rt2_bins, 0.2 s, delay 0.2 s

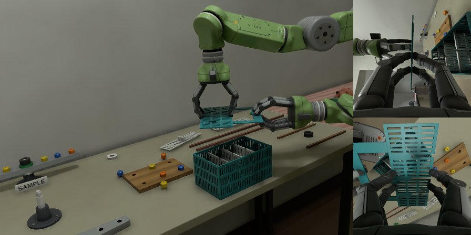R 593 75 224, 0 -1 -100, 96 27 0, 69, tips 18 -41 147, 18 44 147, -18 43 147, -18 -44 147. L 476 45 209, 97 26 0, 0 0 -100, 0, tips 18 6 146, 18 -7 146, -18 -7 145, -18 6 146. Base. Camera 344 937 488, 38 -88 -29, -92 -37 -9

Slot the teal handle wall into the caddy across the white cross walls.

0 128 128 128 128 128 128 84 128 122 128 128 135 128 128 135 128 128 121 128 128 128 128 128 128 128 255 128 128 128 128 128 128 128 128 128 128 128 128 128 128 128
